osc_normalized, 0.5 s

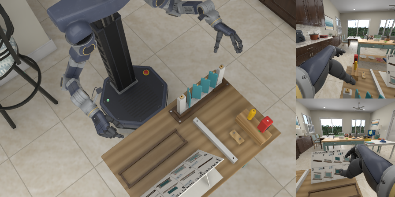R 501 -320 363, 63 46 -63, 78 -44 45, 30, tips 15 16 124, 15 78 125, 7 43 74, -10 40 66, -21 39 59. L 499 322 363, 63 -46 -63, -77 -45 -44, 96, tips 15 12 123, 21 -106 124, 4 -106 125, -13 -107 122, -28 -104 102. Base. Camera 1029 -437 1779, -37 20 -91, 62 78 -8

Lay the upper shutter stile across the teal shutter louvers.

[0.002, -0.008, -0.002, 0.000, 0.000, 0.000, 0.38, 0.000, 0.000, 0.000, 0.000, 0.000, 0.000, 0.000, 0.000, 0.000, 0.000, 0.000, 0.000, 0.000, 0.000, 0.000, 0.000, -0.007, 0.002, 0.000, 0.000, 0.000, -1.00, 0.000, 0.000, 0.000, 0.000, 0.000, 0.000, 0.000, 0.000, 0.000, 0.000, 0.000, 0.000, 0.000, 0.000, 0.000, -0.029, 0.186, -0.076]
